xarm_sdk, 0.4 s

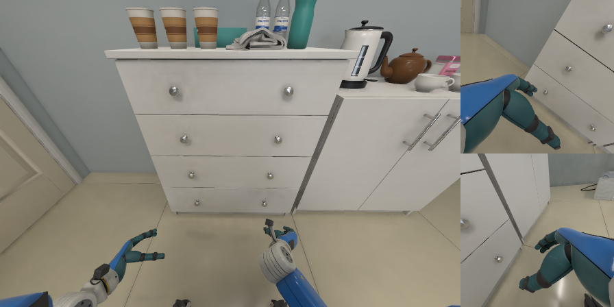R 456 -182 259, 72 21 -66, 9 -97 -22, 72, tips 15 5 125, 21 91 126, 4 93 125. L 386 257 300, 48 -79 -38, -77 -59 25, 96, tips 15 12 123, 21 -106 124, 4 -106 125. Base. Head 0 36. Camera 138 1 868, 81 0 -59, 0 -100 0
right.set_servo_cartesian([455.9, -182.4, 258.8, -162.1, -45.7, -7.8])
right.set_gripper_position(640)
right.move_thumb(15.2, 4.8, 124.9)
right.move_index(21.1, 90.9, 126.1)
right.move_middle(4.1, 93.4, 125.3)
left.set_servo_cartesian([386.0, 257.2, 299.8, 147.1, -63.0, -22.4])
left.set_gripper_position(850)
left.move_thumb(15.2, 11.9, 123.1)
left.move_index(21.2, -105.6, 124.3)
left.move_middle(4.1, -106.1, 125.3)
base.move(0.0, 0.0, 0.0)
head.move(0.1, 36.0)

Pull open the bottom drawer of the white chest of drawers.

right.set_servo_cartesian([534.8, -197.2, 200.9, -152.6, -41.0, -15.6])
right.set_gripper_position(689)
right.move_thumb(15.2, 0.1, 124.6)
right.move_index(21.1, 93.1, 125.7)
right.move_middle(4.1, 93.0, 125.3)
left.set_servo_cartesian([386.2, 257.4, 299.9, 146.9, -63.0, -22.3])
base.move(-0.1, 0.0, 0.0)
